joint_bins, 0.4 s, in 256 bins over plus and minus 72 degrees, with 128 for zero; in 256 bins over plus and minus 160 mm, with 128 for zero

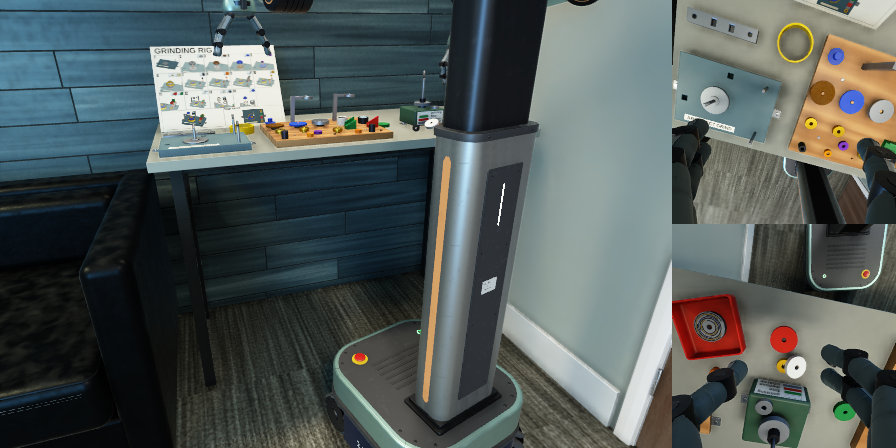R joints -24 42 123 -142 92 111, 306 -357 1012, 0 0 -100, -1 100 0, 65, tips 0 -41 146, 12 41 147, -12 41 146. L joints 31 0 84 0 -115 90, 563 239 1105, 0 0 -100, 0 -100 0, 126, tips 0 75 145, 12 -74 147, -12 -74 147. Torso joints 941. Base. Camera -677 709 1124, 78 -49 -39, -53 -85 -1

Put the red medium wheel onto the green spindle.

132 115 117 118 126 116 133 128 128 128 128 128 128 128 128 128 128 128 128 128 128 128 255 128 128 128 128 128 128 128 128 128 128 128 128 128
